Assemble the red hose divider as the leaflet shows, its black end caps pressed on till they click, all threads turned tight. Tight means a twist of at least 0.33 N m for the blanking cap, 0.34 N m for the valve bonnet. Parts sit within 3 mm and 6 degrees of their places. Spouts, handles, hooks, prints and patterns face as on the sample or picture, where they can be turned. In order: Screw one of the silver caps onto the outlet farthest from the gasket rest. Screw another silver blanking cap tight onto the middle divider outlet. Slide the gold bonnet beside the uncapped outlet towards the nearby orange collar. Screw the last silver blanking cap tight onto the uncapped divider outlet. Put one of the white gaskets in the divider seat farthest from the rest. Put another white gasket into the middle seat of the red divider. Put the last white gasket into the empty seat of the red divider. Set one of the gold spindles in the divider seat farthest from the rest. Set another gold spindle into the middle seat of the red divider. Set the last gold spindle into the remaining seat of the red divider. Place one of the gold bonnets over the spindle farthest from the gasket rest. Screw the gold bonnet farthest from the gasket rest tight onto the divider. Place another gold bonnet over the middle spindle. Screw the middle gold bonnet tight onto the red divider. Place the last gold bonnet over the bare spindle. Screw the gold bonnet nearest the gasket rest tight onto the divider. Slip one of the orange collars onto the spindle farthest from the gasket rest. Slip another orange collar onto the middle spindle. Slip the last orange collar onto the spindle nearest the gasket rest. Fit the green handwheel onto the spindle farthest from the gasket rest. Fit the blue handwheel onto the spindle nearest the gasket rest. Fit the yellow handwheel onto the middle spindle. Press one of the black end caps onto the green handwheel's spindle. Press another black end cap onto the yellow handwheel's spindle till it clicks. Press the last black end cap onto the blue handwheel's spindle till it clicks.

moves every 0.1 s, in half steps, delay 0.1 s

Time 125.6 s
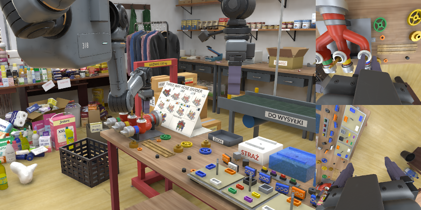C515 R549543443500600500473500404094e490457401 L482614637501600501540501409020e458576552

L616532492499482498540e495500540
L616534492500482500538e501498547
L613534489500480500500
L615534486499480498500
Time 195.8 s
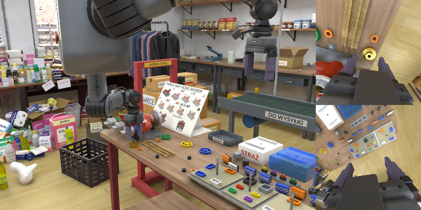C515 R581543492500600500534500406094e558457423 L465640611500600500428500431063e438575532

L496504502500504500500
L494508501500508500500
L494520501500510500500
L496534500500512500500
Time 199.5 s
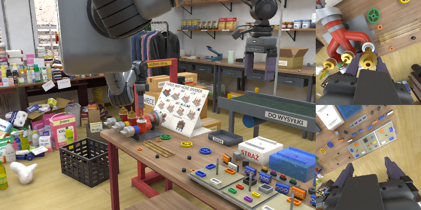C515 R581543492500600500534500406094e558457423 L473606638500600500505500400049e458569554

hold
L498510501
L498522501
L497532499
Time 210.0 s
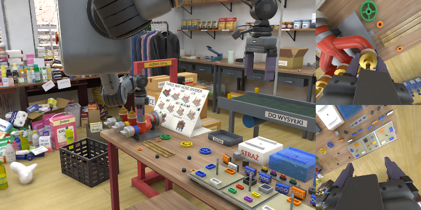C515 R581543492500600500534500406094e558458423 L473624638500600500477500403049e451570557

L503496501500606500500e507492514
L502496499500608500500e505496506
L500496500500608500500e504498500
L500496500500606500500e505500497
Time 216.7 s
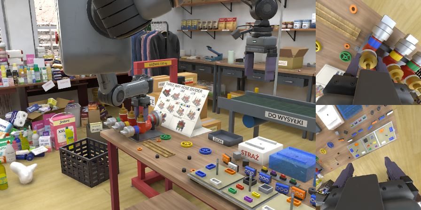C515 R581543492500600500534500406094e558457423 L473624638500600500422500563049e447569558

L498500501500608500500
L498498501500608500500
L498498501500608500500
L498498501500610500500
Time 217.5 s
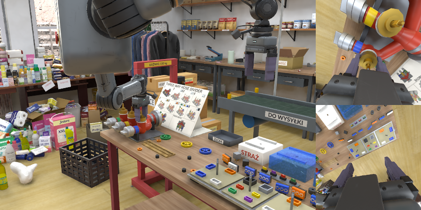C515 R582543492500600500534500406094e558457423 L473624638500600500570500572049e446572552

L499498503500608500500
L499498503500610500500
L499498503500608500500
L499498503500608500500
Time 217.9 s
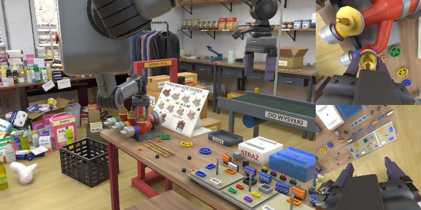C515 R581543492500600500534500406094e558457423 L473624638500600500600500497049e447572551

L501498502500608500500
L501498502500608500500
L501498502500608500500
L501498502500608500500e512492521
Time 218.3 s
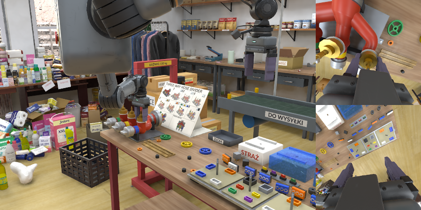C515 R581543492500600500534500406094e558457424 L473624638500600500565500424049e448571553

L501496502500608500500
L501496502500606500500
L501496502500606500500
L500496500500608500500
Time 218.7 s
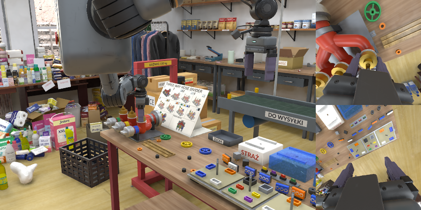C515 R581543492500600500534500406094e558458423 L473624638500600500488500401049e450570557

L500496500500608500500
L500496500500606500500e504494507
L500496500500606500500e503500496
L500496500500608500500e504500498
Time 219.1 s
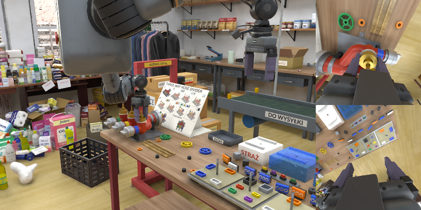C515 R581543492500600500534500406094e558457423 L473625638500600500418500442049e451568561

L500496500500608500500e505500496
L500496500500604500500e505502496
L500496500500590500500
L500496500500570500511e505498502
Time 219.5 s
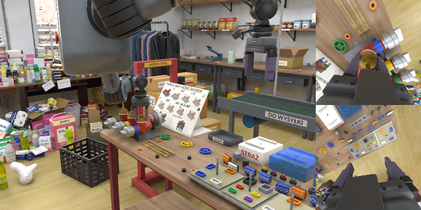C515 R582543492500600500534500406094e558457423 L473625638500600500402500521049e451568561

L500496500500546500500
L500496500500524500500
L500496500500510500500
hold
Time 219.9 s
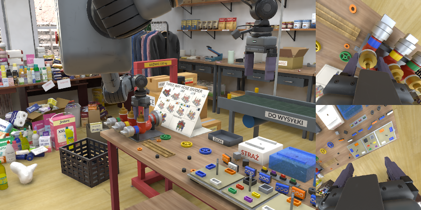C515 R581543492500600500534500406094e558457423 L473624638500600500417500556060e451567562

hold
hold
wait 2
L500500500500472500500
L500500500500442500500
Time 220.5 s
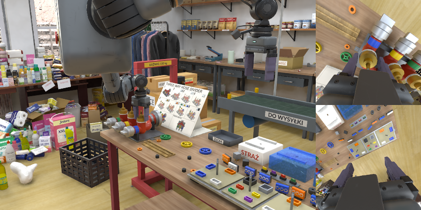C515 R581543492500600500534500406094e558457423 L473624638500600500418500557060e451567562

L500502500500418500500
L500502500500402500500
L500500500500398500500
L500502500500396500500
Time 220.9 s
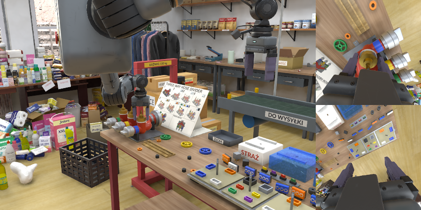C515 R581543492500600500534500406094e558457423 L473624638500600500400500501060e451569558

L500500500500396500500
L500500500500396500500
L500500500501396502500
L498500501501396502500
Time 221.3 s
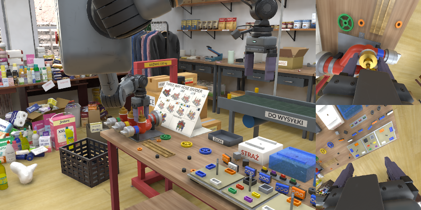C515 R581543492500600500534500406094e558457424 L473625638501600499430500428060e449571554

L500500500500396500500
L500500500500396500500
L500500500500396500500
L500500500500396500500
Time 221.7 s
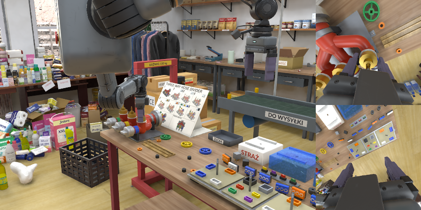C515 R581543492500600500534500406094e558457424 L473624638500600500504500400060e448572552

L500500500500396500500
L500500500500396500500
L500500500500396500500
L500500500500396500500
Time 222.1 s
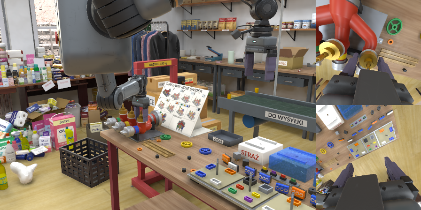C515 R581543492500600500534500406094e558457423 L473625638500600500575500434060e446572551

L500498500498396501500
L500498500498398501500
L501500502500408500500
L500500500500424500460
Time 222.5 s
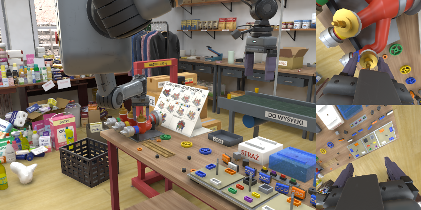C515 R581543492500600500534500406094e558457423 L473624638500600500600500509060e446571553

L500500500500454500460
L500500500500480500460
L500500500500494500500
L500500500500498500460
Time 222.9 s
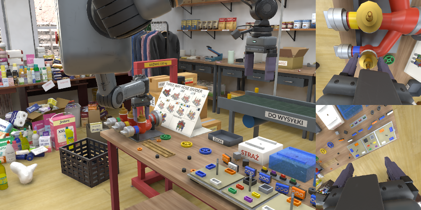C515 R581543492500600500534500406094e558457423 L473624638500600500589500547053e446571555

L500500500500500500490
L500500500500500500490
L500500500500500500490
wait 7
L500500500500534500500
L500500500500570500500
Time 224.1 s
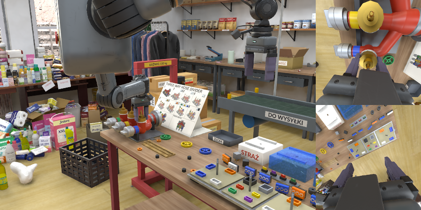C515 R581543492500600500534500406094e558457423 L473624638500600500588500547049e446571555

L500500500500590500500
L500500500500602500500
L498500501500606500500
L500500500500606500500
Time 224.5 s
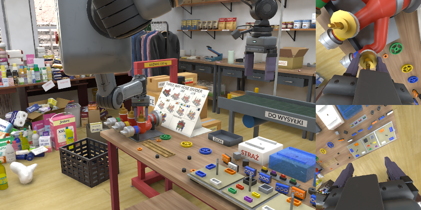C515 R581543492500600500534500406094e558457423 L473624638500600500599500484049e446572552

L500500500500608500500
L498500501502606499500
L498500501502600499500
L498500501500590500500
